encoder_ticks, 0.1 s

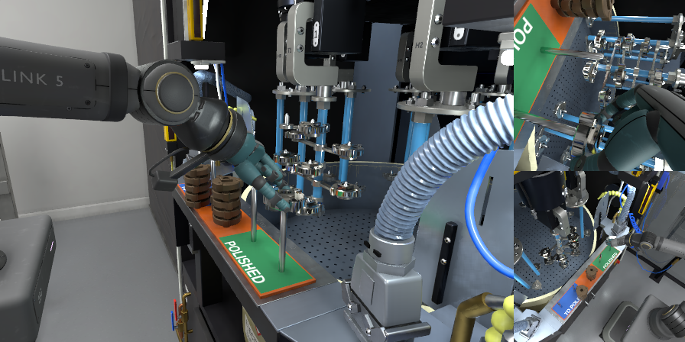R joints 104 64 96 118 -69 27 -53, 506 -174 997, 57 -41 -71, 58 81 -1, 31, tips 13 9 105, 14 68 105, 5 38 53. Torso joints 524. Base. Camera 283 -549 1163, 41 86 -29, 90 -43 1
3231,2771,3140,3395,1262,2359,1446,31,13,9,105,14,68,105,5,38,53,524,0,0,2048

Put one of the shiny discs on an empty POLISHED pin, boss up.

3220,2766,3090,3409,1224,2311,1467,16,14,30,101,15,48,102,5,38,53,524,0,0,2048
